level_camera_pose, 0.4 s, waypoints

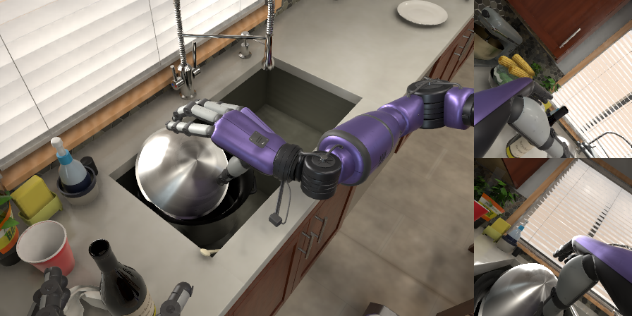R -104 766 687, -63 67 40, -57 -75 34, 168, tips 24 -22 215, 37 182 218, 7 183 219, -22 184 213, -49 181 180. L -186 577 236, 10 6 99, 100 1 -10, 168, tips 26 18 216, 37 -182 218, 7 -183 219, -22 -184 213, -49 -181 180. Camera 1076, 0 75 66, 100 0 0
R474691422437567540443425534168t500500500i500500500m500500500r500500500l500500500 L454644309510506599600501490168t500500500i500500500m500500500r500500500l500500500

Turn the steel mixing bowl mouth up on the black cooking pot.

R473695422433562541448421533168t505509503 L453644309510506599600501490168
